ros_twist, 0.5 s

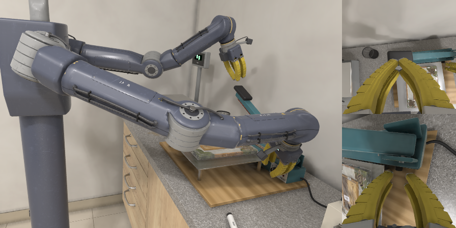R 780 -398 65, 21 46 -86, 3 -88 -46, 30. L 814 -74 333, 50 2 -87, 3 -100 0, 0. Camera 145 -1006 479, 34 89 -29, 94 -33 7

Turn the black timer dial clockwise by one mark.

right_twist: {linear: {x: 0.016, y: 0.028, z: -0.052}, angular: {x: -0.28, y: -0.01, z: 0.00}}
right_gripper: {position: 0.025}
left_twist: {linear: {x: 0.000, y: 0.000, z: 0.000}, angular: {x: 0.00, y: 0.00, z: 0.00}}
left_gripper: {position: 0.000}
